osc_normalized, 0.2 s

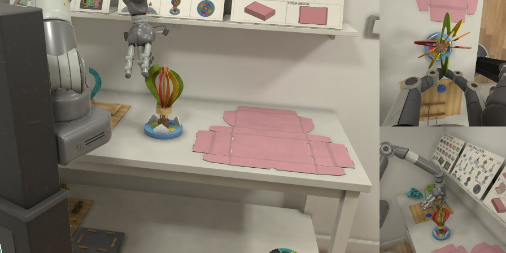R 567 97 232, -5 -21 -98, -93 -34 12, 0, tips 0 -8 174, 30 124 156, 0 11 176, -30 126 156. Base. Camera -609 -752 666, 80 45 -41, 50 -86 5

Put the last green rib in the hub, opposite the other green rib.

[0.003, -0.003, -0.003, -0.007, 0.000, 0.000, 1.00, 0.000, 0.000, 0.000, 0.000, 0.000, 0.000, 0.000, 0.000, 0.000, 0.000, 0.000, 0.000, 0.000, 0.000, 0.000]
